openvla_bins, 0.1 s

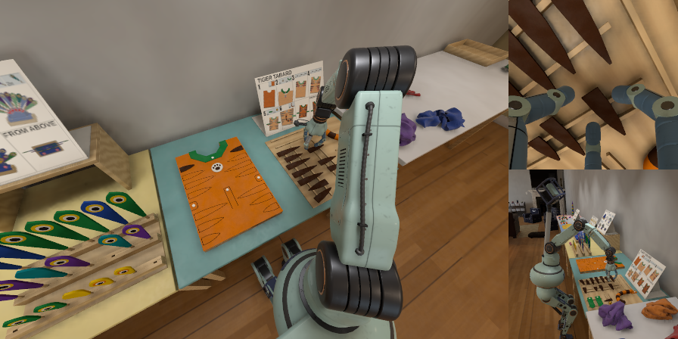R 277 -130 847, -1 56 83, 63 -64 44, 46, tips 0 -31 146, 27 16 147, -27 15 147. Base. Head -28 55. Camera 692, 0 -57 -82

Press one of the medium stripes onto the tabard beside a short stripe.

134 130 130 128 125 123 83 128 128 128 128 128 128 128 128 128 128 128 128 128 128
